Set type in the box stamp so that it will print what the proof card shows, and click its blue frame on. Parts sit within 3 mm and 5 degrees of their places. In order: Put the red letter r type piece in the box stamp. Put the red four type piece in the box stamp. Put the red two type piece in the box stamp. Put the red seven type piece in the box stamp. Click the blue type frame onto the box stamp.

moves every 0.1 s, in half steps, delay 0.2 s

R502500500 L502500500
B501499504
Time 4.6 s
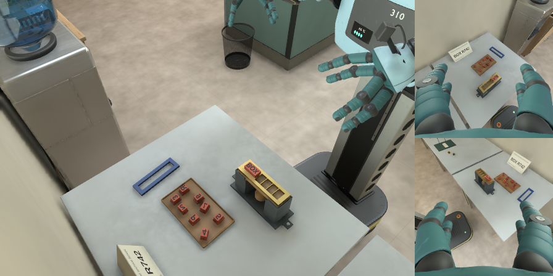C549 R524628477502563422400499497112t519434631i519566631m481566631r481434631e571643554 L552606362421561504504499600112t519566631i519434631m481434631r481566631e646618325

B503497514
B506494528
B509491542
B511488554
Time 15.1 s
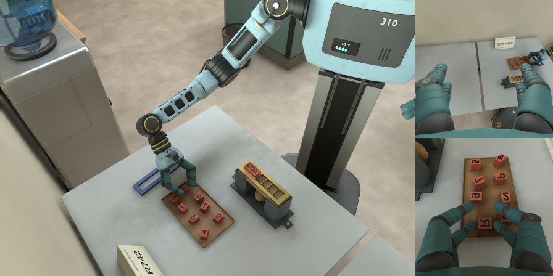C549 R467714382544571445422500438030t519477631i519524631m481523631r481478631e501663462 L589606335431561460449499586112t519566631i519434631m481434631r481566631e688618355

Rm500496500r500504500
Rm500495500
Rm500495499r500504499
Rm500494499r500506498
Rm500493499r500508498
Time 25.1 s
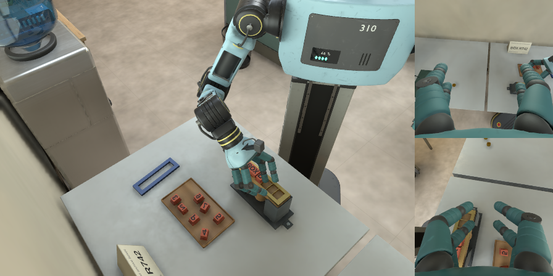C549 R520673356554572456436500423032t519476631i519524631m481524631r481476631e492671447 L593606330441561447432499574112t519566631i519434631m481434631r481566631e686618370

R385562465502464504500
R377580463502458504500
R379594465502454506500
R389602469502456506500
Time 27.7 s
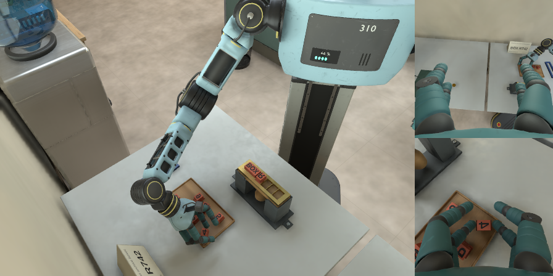C549 R485714345564576486478500403032t519476631i519524631m481521632r481480631e482660422 L593606330441561447432499574112t519566631i519434631m481434631r481566631e686618371

Rm500494499
Rm500493499r500507499
Rm500492498r500508498
hold
hold
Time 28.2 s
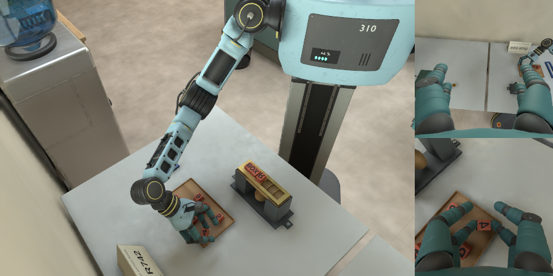C549 R485714345564576486478500403032t519476631i519524631m481518632r481482632e482660422 L593606330441561447432499574112t519566631i519434631m481434631r481566631e686618371

R502494502 L500494502
R502482502e502486500 L500482502e498484498
R500466502e502470500 L500466502e498468498
R500448502e502456500 L502448504e496454496
R500440502e500450502 L502440504e494450494
R502442502e500450500 L502442504e496450496
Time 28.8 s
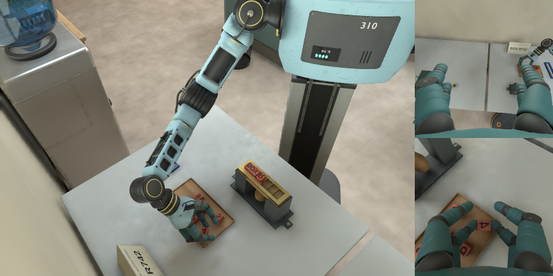C549 R485709345564576485478500403032t519476631i519524631m481518632r481482632e482656423 L593601330441561447432499574112t519566631i519434631m481434631r481566631e685613370

R500448502e500450500 L500450502e498452498
R500452502e502452498 L500452502e498454500
R500452502e502452498 L500452502e498454500
R502452502e502452498 L500454502e500454500
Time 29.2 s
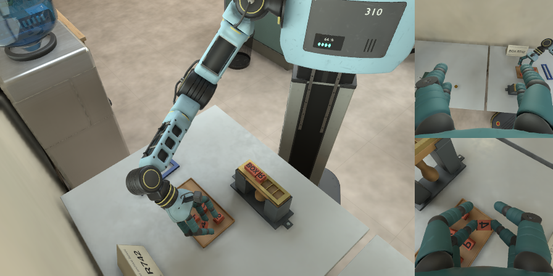C549 R485700346564576485478500403032t519476631i519524631m481518632r481482632e481648423 L593592330441561447432499574112t519566631i519434631m481434631r481566631e685605370

R502462502e502452496 L502462502e504456506
Re504464496 Le506470506
hold
hold
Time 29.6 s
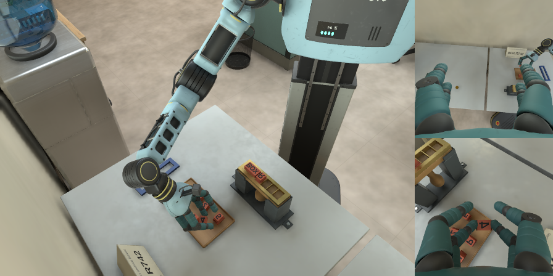C549 R485694346564576485478500403032t519476631i519524631m481518632r481482632e482640423 L593585330441561447432499574112t519566631i519434631m481434631r481566631e685598370

L500498502
hold
hold
R504494502498502500500
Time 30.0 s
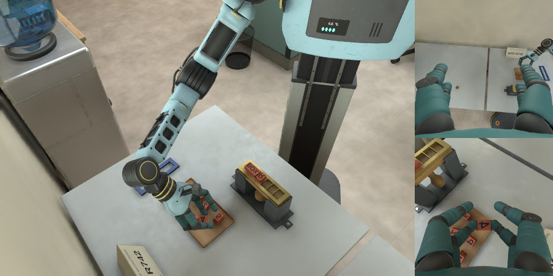C549 R485694345564576486478500403032t519476631i519524631m481518632r481482632e482640422 L593585330441561447432499574112t519566631i519434631m481434631r481566631e686597370

R518484508498506500500
R536468517500512500500
R567452532500524500500
R597438544500536500500
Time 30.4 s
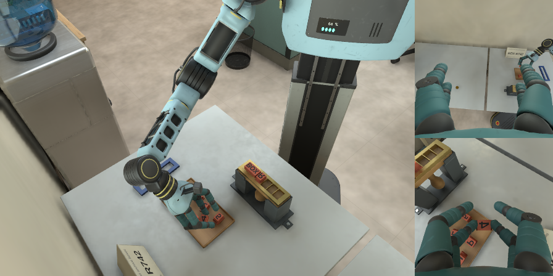C549 R488691346563576483475500403032t519476631i519524631m481518632r481482632e482641426 L593585330441561447432499574112t519566631i519434631m481434631r481566631e686597370

R621436557500548500500
R635438561500556498500
R643450563500560496500e577534624
R645464563498558496500e593526616
